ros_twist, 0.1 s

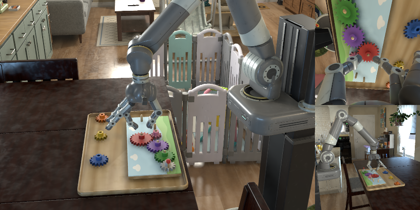R 540 -29 101, 0 0 -100, 99 -14 0, 29, tips 0 -28 176, 30 124 157, 0 25 178, -30 121 160. Base. Camera 815 1259 845, -22 -86 -45, -97 26 -1

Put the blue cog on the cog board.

twist: {linear: {x: 0.197, y: 0.071, z: -0.001}, angular: {x: -0.01, y: -0.03, z: -0.08}}
gripper: {position: 0.030}
thumb: {thumb_x: 0.000, thumb_y: 0.000, thumb_z: 0.000}
index: {index_x: 0.000, index_y: 0.000, index_z: 0.000}
middle: {middle_x: 0.000, middle_y: 0.000, middle_z: 0.000}
ring: {ring_x: 0.000, ring_y: 0.013, ring_z: -0.005}
cmd_vel: {linear: {x: 0.000, y: 0.000}, angular: {z: 0.00}}
